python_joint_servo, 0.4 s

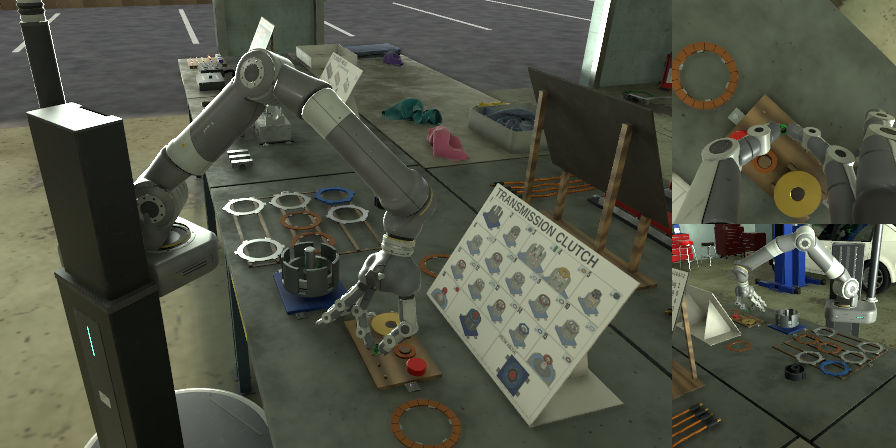R joints 51 39 -36 89 -17 69 163, 112 -593 913, -34 -4 -94, -10 99 0, 8, tips 0 -17 175, 30 111 168, 0 14 178, -30 111 168. Torso joints 672. Base. Camera -611 -1086 1601, 69 57 -45, 64 -77 0
arm.servo_j([0.885, 0.684, -0.634, 1.556, -0.289, 1.204, 2.849])
arm.gripper.move(0.008)
arm.move_thumb(0.000, -0.017, 0.175)
arm.move_index(0.030, 0.111, 0.168)
arm.move_middle(0.000, 0.014, 0.178)
arm.move_ring(-0.030, 0.111, 0.168)
torso.move(0.672)
base.move(0.000, 0.000, 0.000)

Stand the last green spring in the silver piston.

arm.servo_j([0.683, 0.505, -0.779, 1.760, -0.344, 1.235, 2.913])
arm.gripper.move(0.000)
arm.move_thumb(0.000, -0.011, 0.172)
arm.move_index(0.030, 0.106, 0.171)
arm.move_middle(0.000, 0.002, 0.173)
arm.move_ring(-0.030, 0.098, 0.175)
